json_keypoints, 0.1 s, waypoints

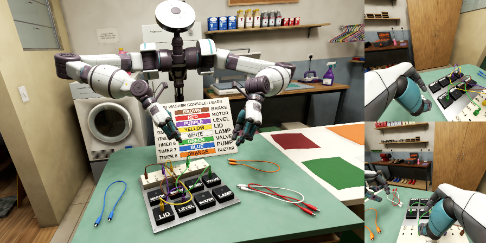R 690 -80 190, 1 52 -85, 100 -1 1, 22, tips 21 29 153, 22 87 154, 9 55 92. L 749 152 177, 1 -50 -87, -100 0 -1, 14, tips 22 -34 153, 23 -82 155, 9 -54 92. Base. Camera 1442 -127 536, -93 8 -35, 11 99 -7
{"right": {"points": [688.6, -143.3, 292.7, 668.9, -80.3, 190.4, 710.4, -80.6, 190.6], "thumb": [21.5, 28.9, 152.9], "index": [22.3, 87.2, 154.5], "middle": [8.9, 54.5, 91.7]}, "left": {"points": [747.7, 212.5, 280.6, 731.6, 152.4, 176.6, 765.6, 152.4, 176.8], "thumb": [21.6, -33.9, 153.3], "index": [22.9, -82.3, 154.9], "middle": [8.9, -54.2, 92.4]}, "base": [0.0, 0.0, 0.000]}

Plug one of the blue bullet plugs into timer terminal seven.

{"right": {"points": [690.5, -162.5, 311.3, 669.5, -100.3, 208.7, 711.1, -100.8, 208.3], "thumb": [21.7, 28.6, 152.9], "index": [22.0, 87.0, 155.0], "middle": [8.9, 54.0, 92.8]}, "left": {"points": [747.6, 211.8, 280.1, 731.0, 151.9, 176.1, 765.8, 151.9, 176.3], "thumb": [22.1, -33.6, 153.2], "index": [22.9, -82.9, 154.9], "middle": [8.9, -54.2, 92.6]}}
